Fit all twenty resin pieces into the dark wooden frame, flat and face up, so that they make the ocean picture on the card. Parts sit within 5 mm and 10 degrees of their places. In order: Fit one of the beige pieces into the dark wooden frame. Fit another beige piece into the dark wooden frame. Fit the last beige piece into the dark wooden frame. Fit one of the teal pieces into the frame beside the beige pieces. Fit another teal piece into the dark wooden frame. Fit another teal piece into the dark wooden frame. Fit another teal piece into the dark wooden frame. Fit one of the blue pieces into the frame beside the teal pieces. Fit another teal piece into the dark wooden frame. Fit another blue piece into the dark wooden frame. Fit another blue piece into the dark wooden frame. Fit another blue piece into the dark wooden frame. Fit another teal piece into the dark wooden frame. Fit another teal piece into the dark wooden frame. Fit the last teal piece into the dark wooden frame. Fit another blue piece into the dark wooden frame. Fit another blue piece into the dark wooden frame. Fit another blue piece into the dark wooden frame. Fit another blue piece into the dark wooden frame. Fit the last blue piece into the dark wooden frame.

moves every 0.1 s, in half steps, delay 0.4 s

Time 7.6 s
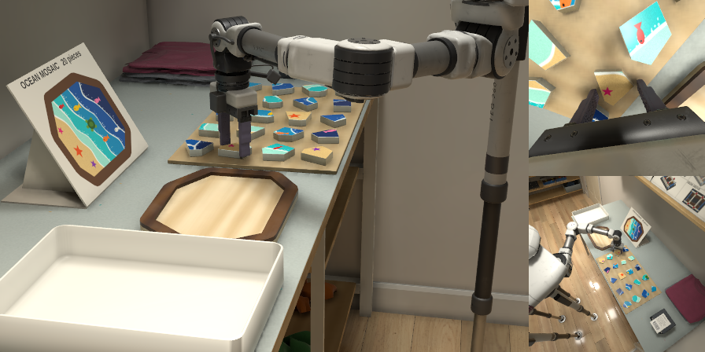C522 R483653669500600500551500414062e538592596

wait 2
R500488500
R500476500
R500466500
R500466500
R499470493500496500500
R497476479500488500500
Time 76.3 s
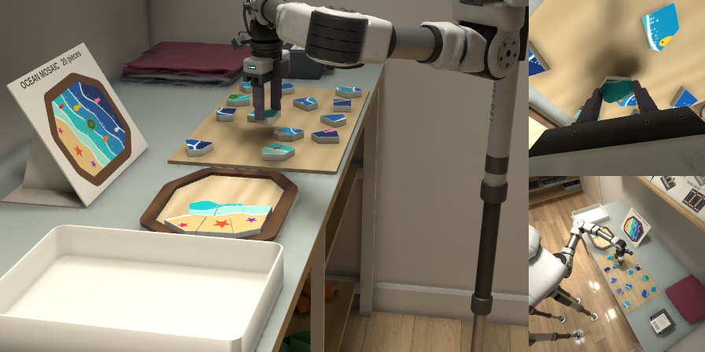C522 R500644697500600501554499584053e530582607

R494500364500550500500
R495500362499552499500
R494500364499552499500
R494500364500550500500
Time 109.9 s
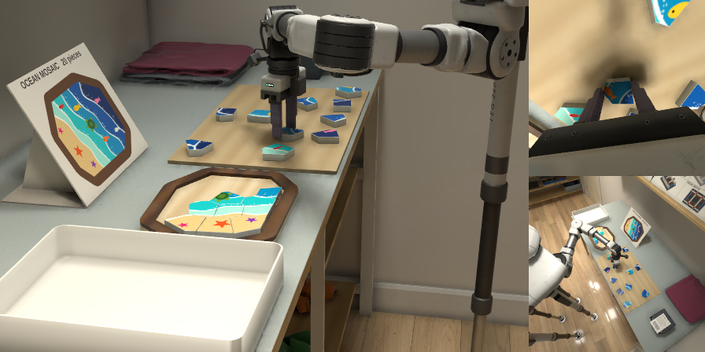C522 R509652694500600501552499586049e531584606

R489484454500476500500
R483492427500462500500
R477498402500450500500
R474500389500444500500e569502436
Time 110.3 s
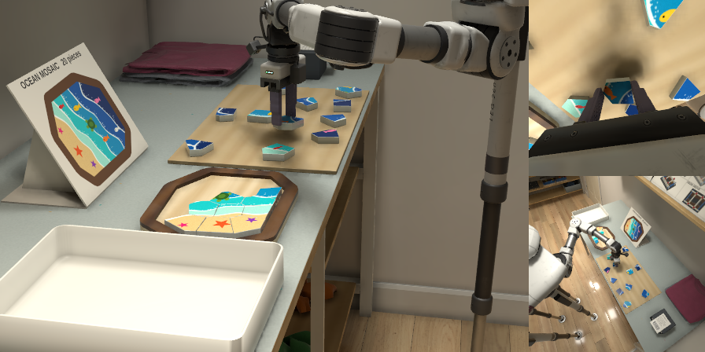C522 R508645693500600501551500586049e532580605

R471500384499440499500e572502439
R473500382499438499500e571500447
R473500382497438500500
R473500382499440501500
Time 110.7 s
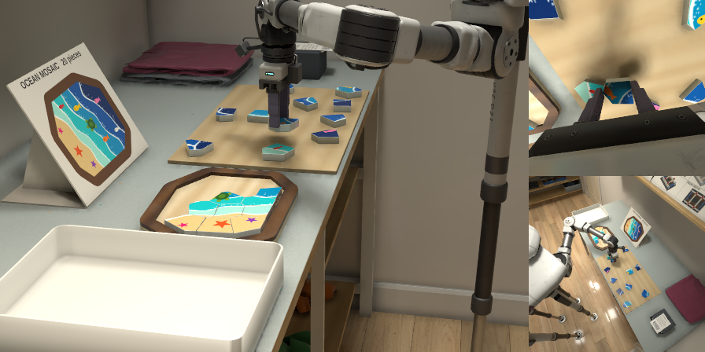C522 R505643680500600501528499596049e541579595

R473500382499440501500
R473500382500440500500
R471500384500440500500
R473502385499440501500
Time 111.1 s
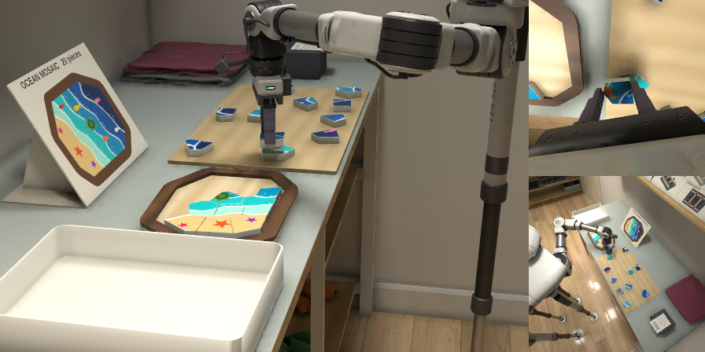C522 R499643655500600501484499599049e556579584

R475504397499446501500
R478506412499454501500
R485510441500470500500
R492510467500484500500
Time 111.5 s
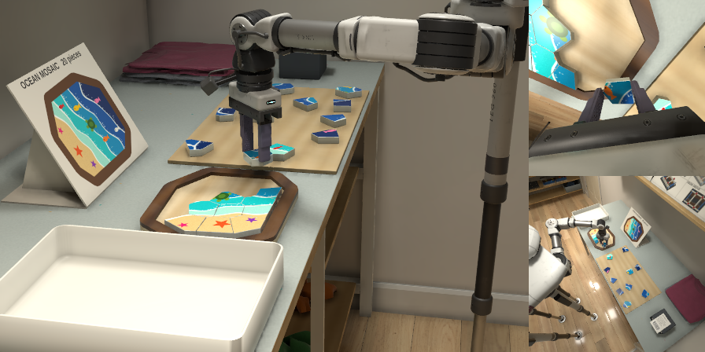C522 R493643631500600501444499583049e568579578

R497508487499494499500
R499504496
R500502500
hold
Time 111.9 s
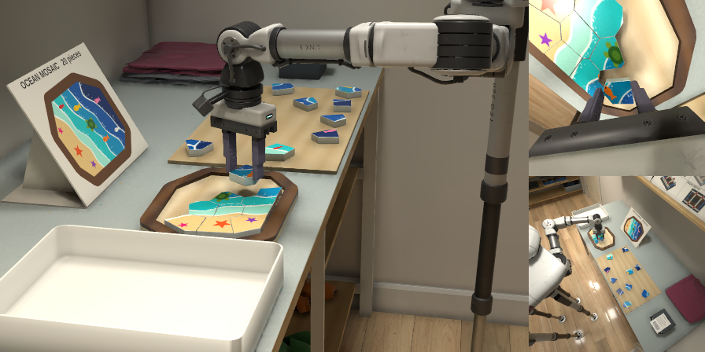C522 R488645613499600500420499560049e572579576

hold
hold
hold
R500504500501500501500
R501508499
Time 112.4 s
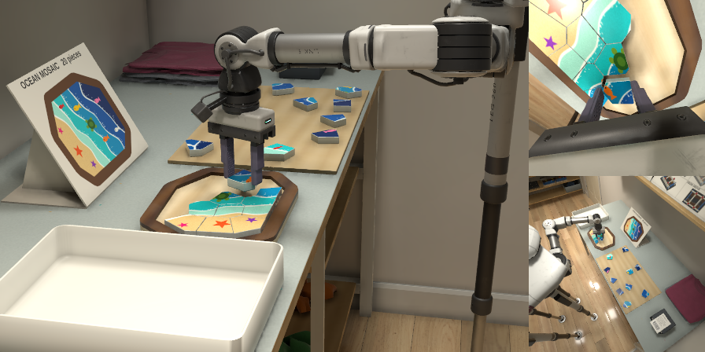C522 R488646611500600500419500558049e572579576

R501512499
R500514500
R500514500
R500512500
R501508499
R502506496
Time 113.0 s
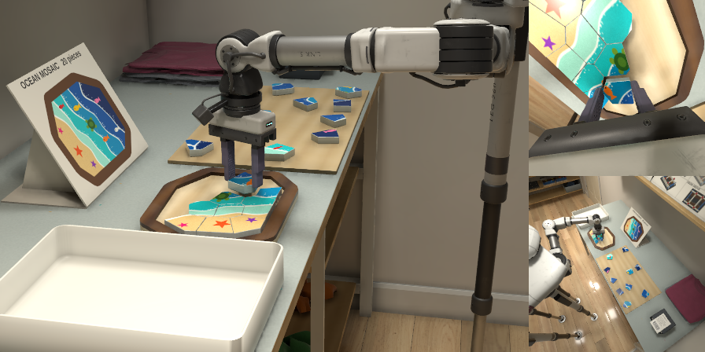C522 R488647611500600500419499558049e573580576

R503504495
hold
R502500496
R500500497500500500510
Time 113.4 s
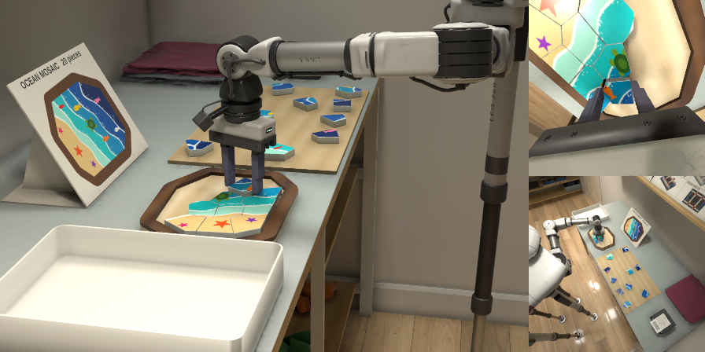C522 R488650611500600500419499558049e573581576

R501500499500500500506
hold
R500500500
hold
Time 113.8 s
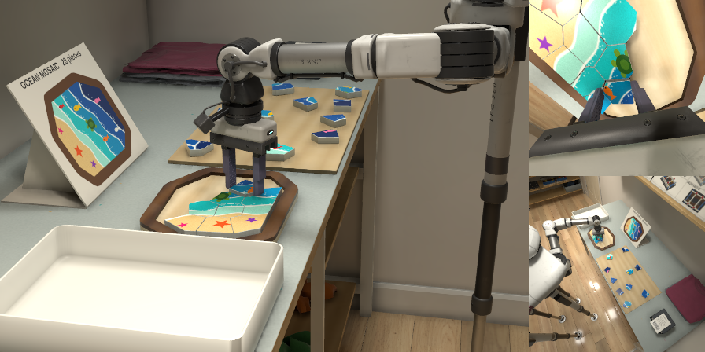C522 R489650610499600500419499558049e573582576

hold
hold
hold
hold
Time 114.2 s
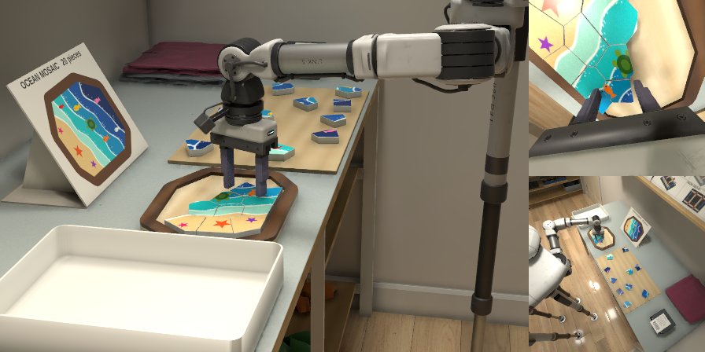C522 R489650610499600500419499558055e573582575

R500488500e501502499
R501474501
R501468510500504500500
R503472524500510500515
R507482556500522500500
R509490586500536500500
R513496614500548500500
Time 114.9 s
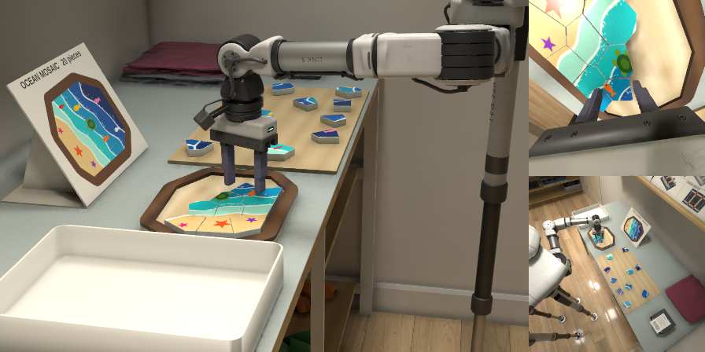C522 R489648610499600500419499558055e574581575

R516500630500556500500
R516500638500558500500
R516500638500558500500
R516500638500558500500
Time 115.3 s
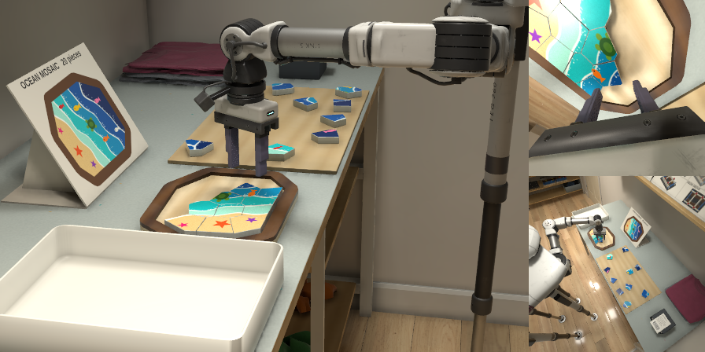C522 R490644620499600500428499570062e571579577

R516500638500560500500e418510552
R516500638501560499500
R516500638501558499500
R516500638500558500500
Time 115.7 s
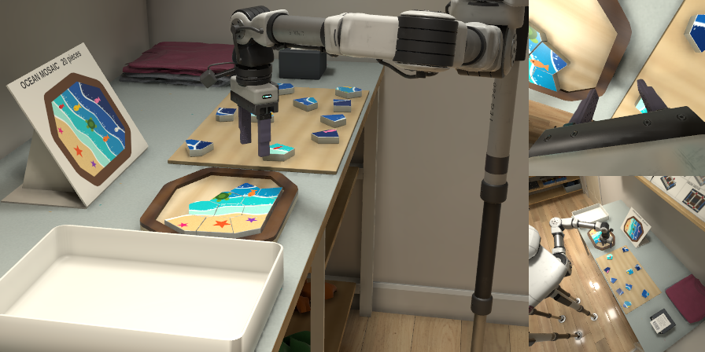C522 R494644648499600500462500593070e558578583

R514500640500558500500
R514500640501558499500
R516500638501558499500
R517500637501558501500
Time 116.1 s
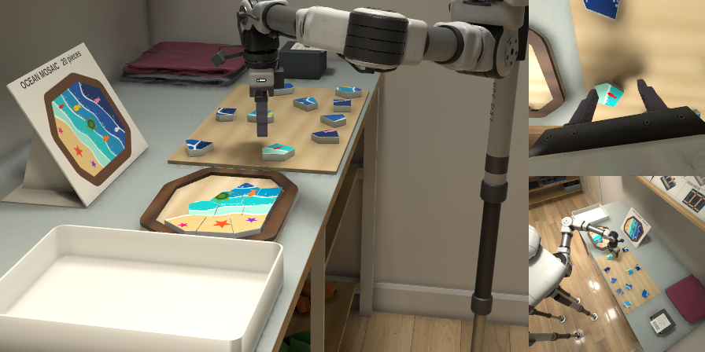C522 R497644677500600500504500600070e540579596

R516500638501558501500
R516498638503558500500
R516498638501558499500
R516498638501558501500
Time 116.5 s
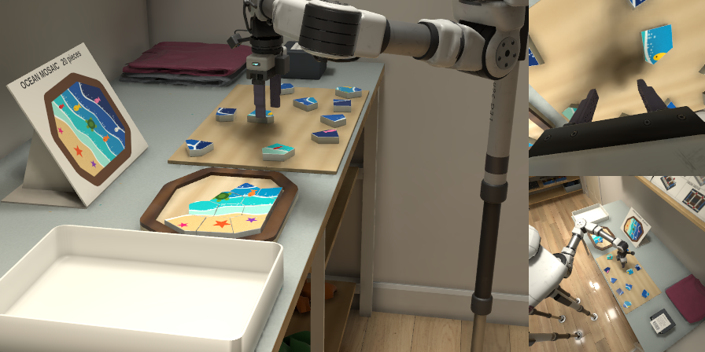C522 R500644702500600500540500592070e524580617

R516500638501558501500
R516500638503558500500
R515502637503558500500
R514508624501552501500
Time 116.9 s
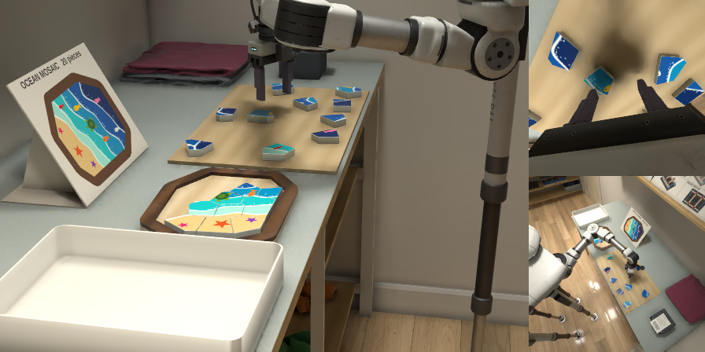C522 R505643734500600500577500563070e515582643

R512512604501544501500
R506516570501530501500
R501518537501516501500
R496516514501506501500
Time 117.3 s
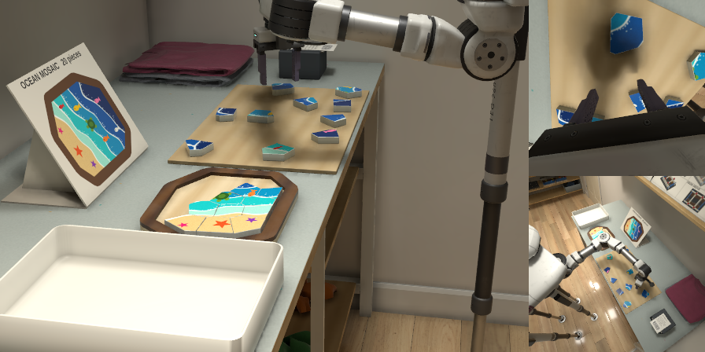C522 R508644759501600500595499531070e514585671

R498510504
hold
hold
hold
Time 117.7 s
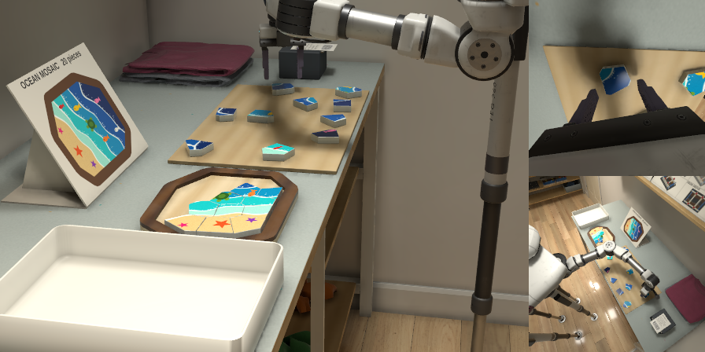C522 R510647779500600500600500503070e517588687

hold
hold
R499506499
R500512497
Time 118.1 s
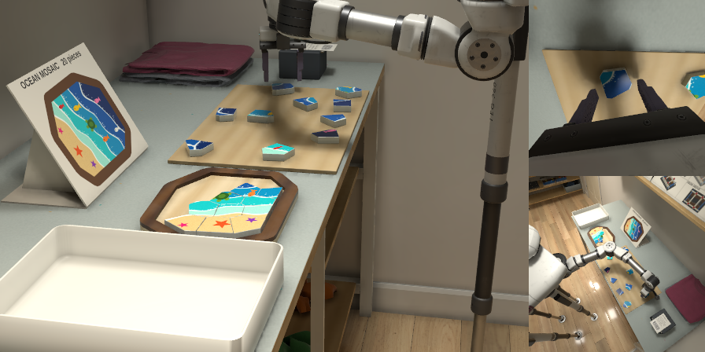C522 R510648779500600501600500502070e517588688

R500516497
R500516497
R500514497
R500512500
R500508500
hold
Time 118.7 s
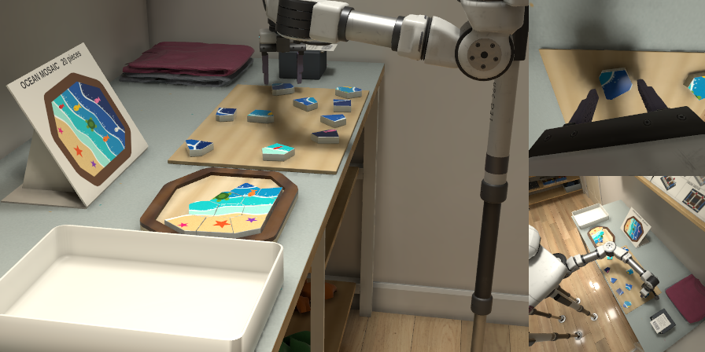C522 R510650779500600501600500502070e517589687

hold
R500500500500500500479
hold
hold
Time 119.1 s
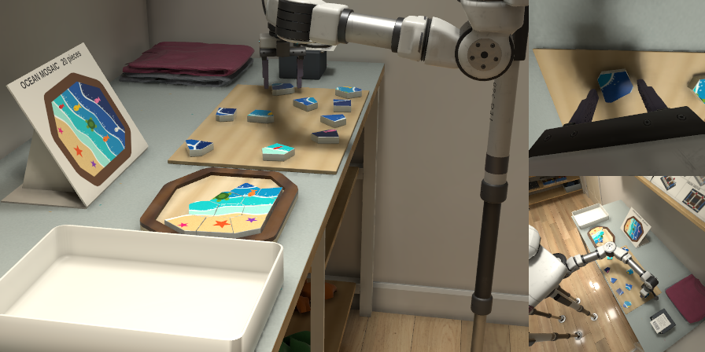C522 R510653779500600501600500502070e517590687

hold
hold
hold
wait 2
R500488500500500500493
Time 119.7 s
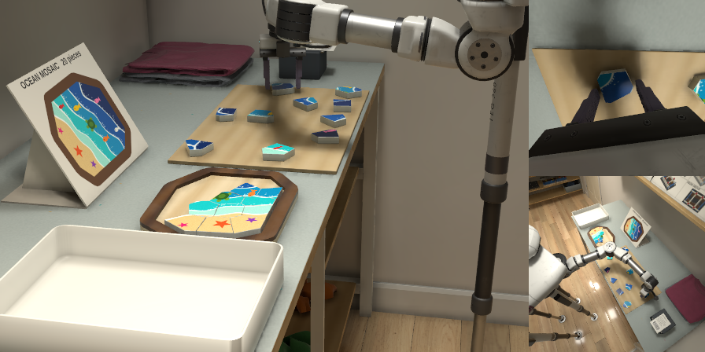C522 R510653778500600501600500502057e517590687

R500476500500500500504
R500468500
R500468500
R498470491500496500500
R497474479500490500500
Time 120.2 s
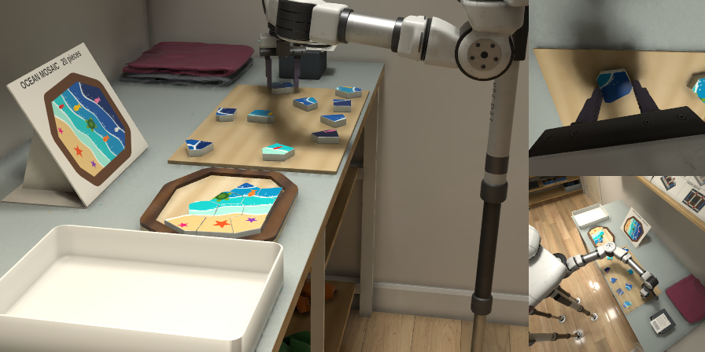C522 R510652778500600501600500502054e517590687

R492484449500476500500e486498448
R485494420500464500500e482496420
R478498391499452499500e482492393
R476498377499446499500
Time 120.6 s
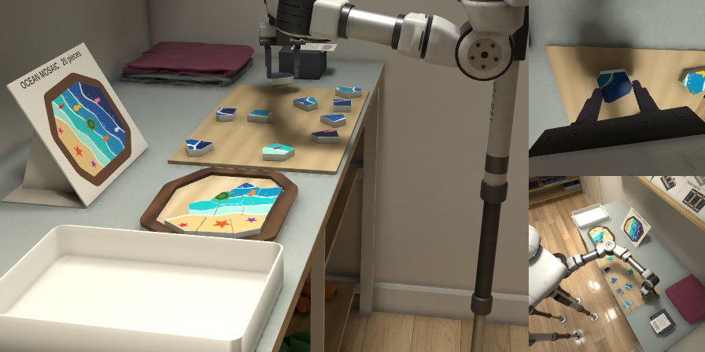C522 R510645777499600501600501504054e517587686

R476500371499442499500
R476502371499440499500
R475500370499440499500
R475498370500442500500
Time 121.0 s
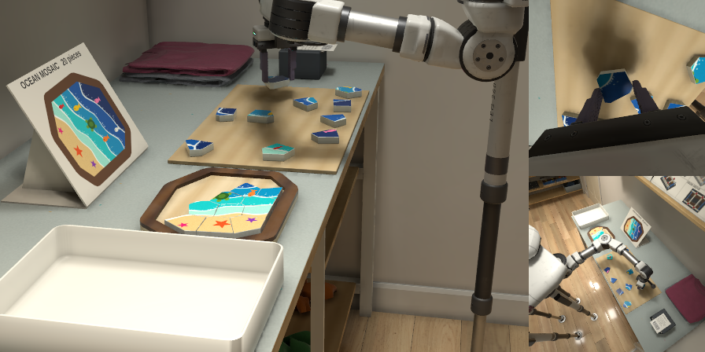C522 R507643760499600501595500531054e514585671

R477500368500442500500
R476500371499440499500
R476500371499440499500
R476500371499442499500
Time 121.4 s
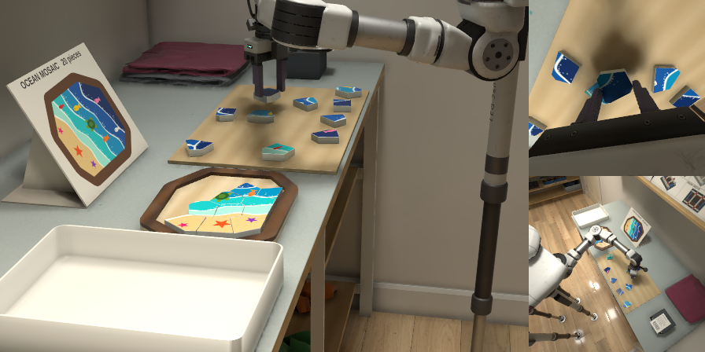C522 R501643733500600501574500568054e514583645

R478500370499442499500e557500401
R476500371497442500500
R476500371499442501500
R475500370500442500500
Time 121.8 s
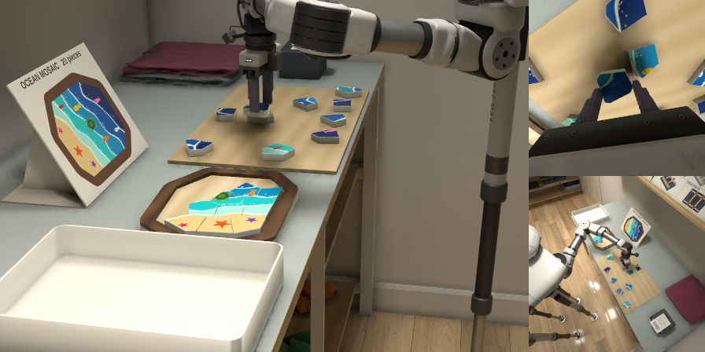C522 R496643706500600501539499592054e522580621

R475500370500442500500
R476500371499442499500
R476500371497442500500
R476498371499442501500
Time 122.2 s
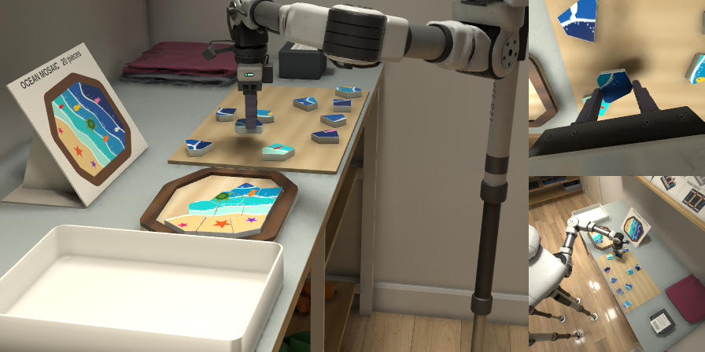C522 R491643679499600501498499600054e535580602

R475500372500442500500
R476502374500442500500
R478504385500448500500
R483506403499456501500
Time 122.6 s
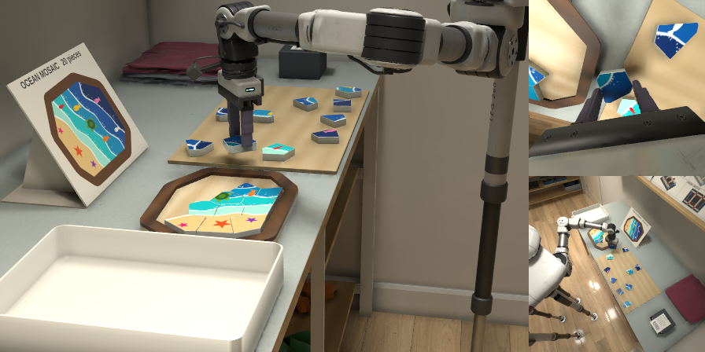C522 R486644652500600500457500590054e549578589

R488508436499470501500
R492510464500484500500
R498508486500494500500
R499506496
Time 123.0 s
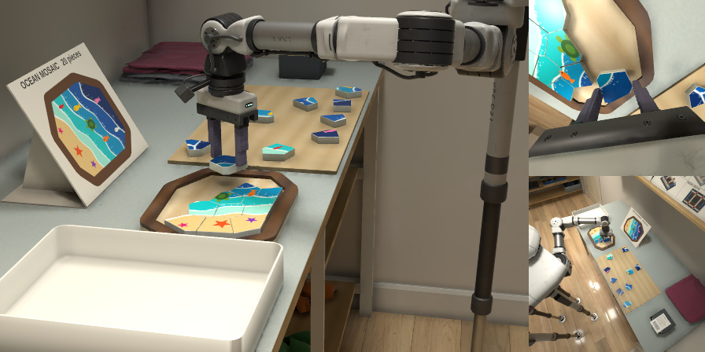C522 R481644627500600501426499567054e559578582

hold
hold
hold
hold
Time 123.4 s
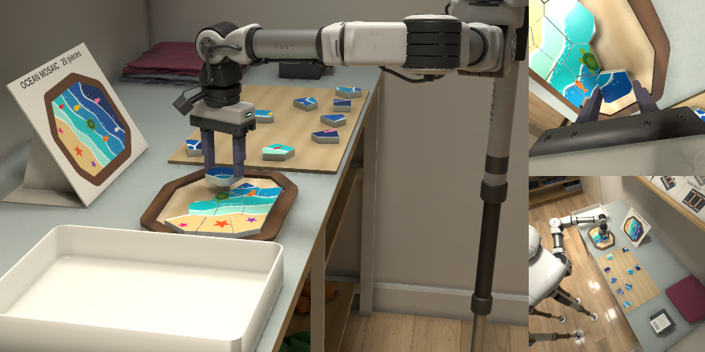C522 R480646620499600500419499558054e562579581

hold
R501502501e499508499
R501506501499498499500
R500512500
R500514500
R500514500
R501512499
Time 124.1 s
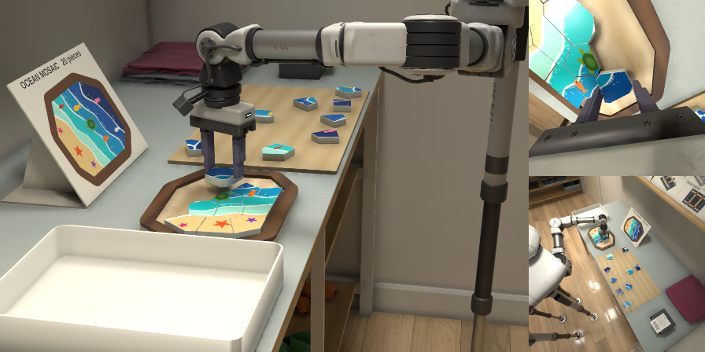C522 R479646620499600500419499558054e562580581

R501510499
R501506499
R500502497
hold
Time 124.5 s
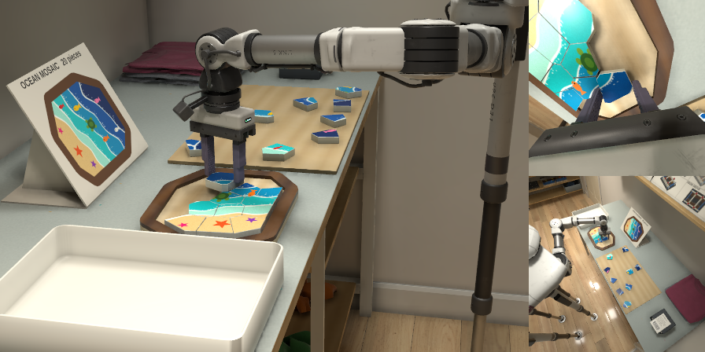C522 R479649621500600500418500557054e561581581

hold
R500502500500500500510
R500502500500500500506
hold
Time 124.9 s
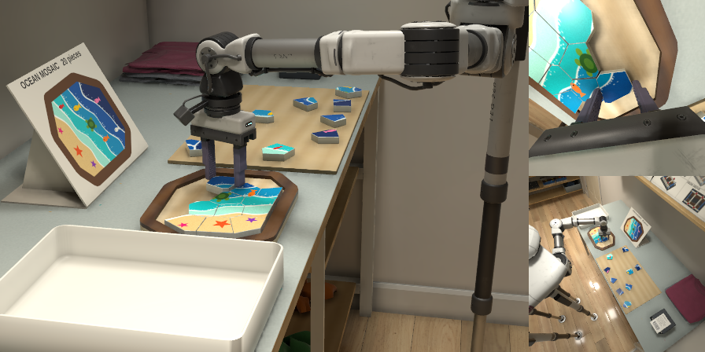C522 R480650620500600500418500557054e561582581

hold
hold
hold
hold
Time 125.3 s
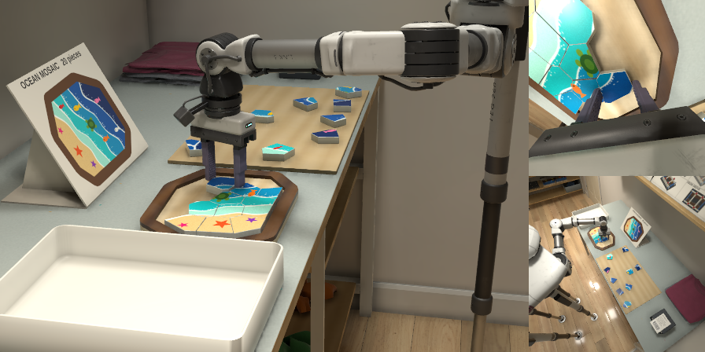C522 R480651620500600500418500557054e561582580

hold
R500486500
R501474501
R505468509500504500500
R511474522500512500496
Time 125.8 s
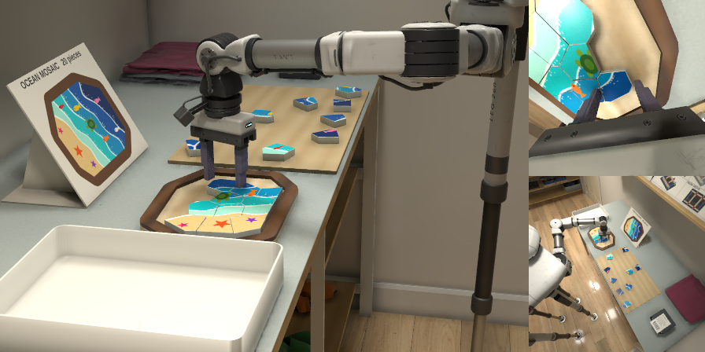C522 R480651620500600500418500558060e561582580

R524482548500528500500
R538490576500546500500
R551496599500560500500
R558498614501568499500
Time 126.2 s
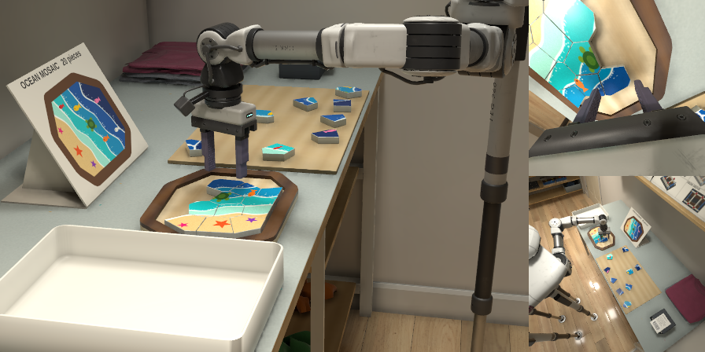C522 R480646621500600500419500559060e562580581

R561500620500572497500
R561502623500574497500
R561502623501574499500
R562502621501574499500
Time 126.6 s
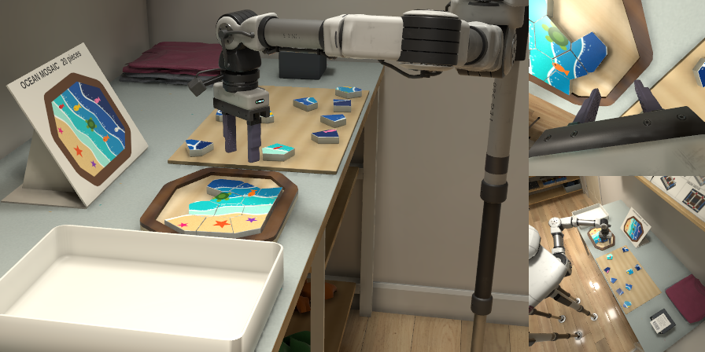C522 R487644635499600499439500579060e561578582

R562500621501572499500e435510547
R561500623501572499500e429512555
R559500621501572499500
R559500621500572500500
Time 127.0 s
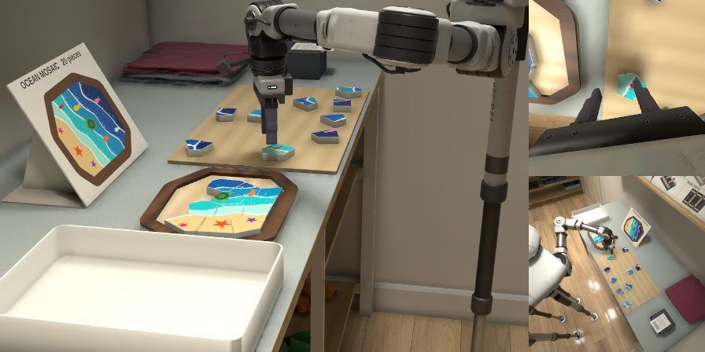C522 R502644663500600499494501600056e553577586

R562500621500572500500
R562500621501574499500
R559500621501574499500
R559500621501572499500
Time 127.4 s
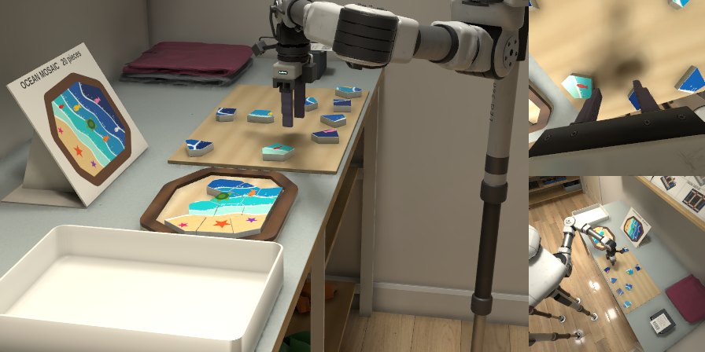C522 R513644685500600500539500592056e539579598

R561502623501572499500
R561504620501570499500
R556508608501564501500
R546512591501554501500
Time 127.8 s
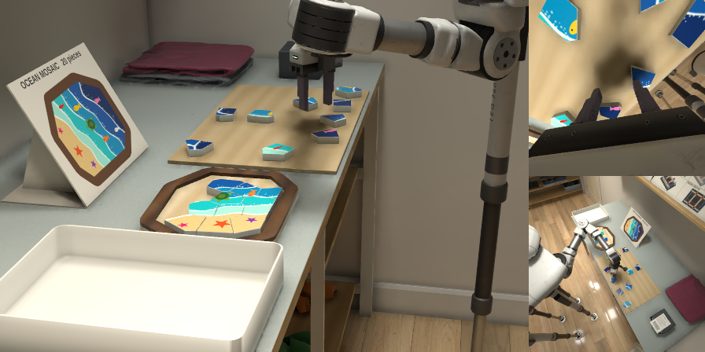C522 R528644713500600499584501554056e524579619

R530516561501538499500
R515518535501520499500
R505514514503508500500
R501510504
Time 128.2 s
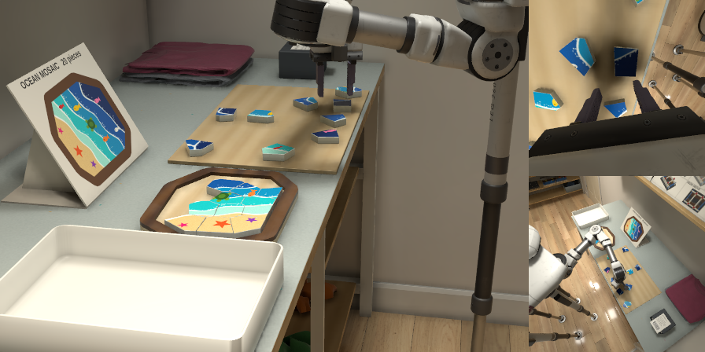C522 R539645734500600499599500513056e515580647

R500506500500500500500
hold
hold
hold
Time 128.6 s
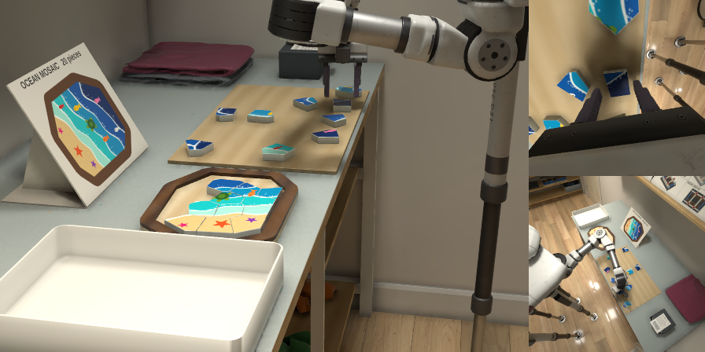C522 R544648743500600500600500494056e513583657

hold
R500504500e499510501
R501510501
R503516500
R503518500
R503514500
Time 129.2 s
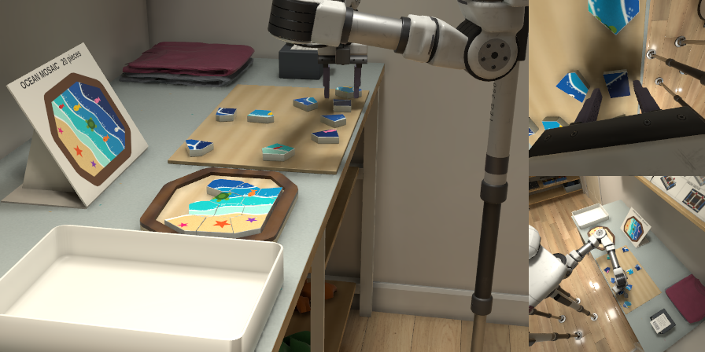C522 R543649743500600500600500494056e513583657

R500510500
R500506500
R500504500
R500502500
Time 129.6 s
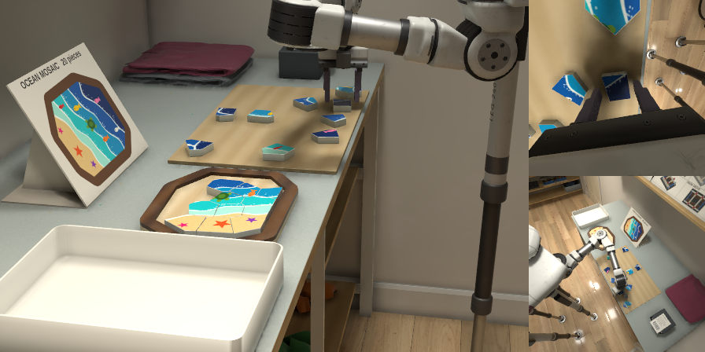C522 R544651743500600500600500495056e513585658

hold
R500500500499500499479
hold
hold
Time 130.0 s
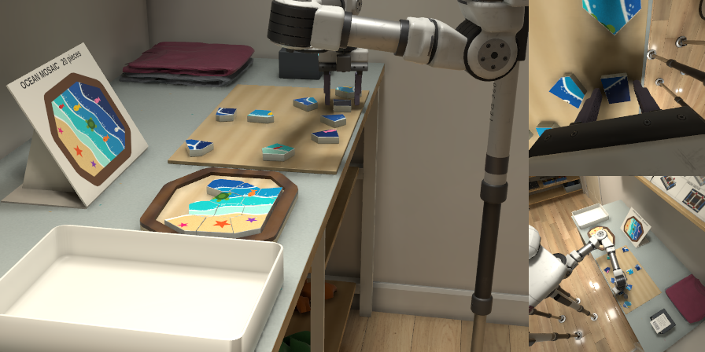C522 R544653743500600500600500495056e513586658

hold
hold
hold
hold
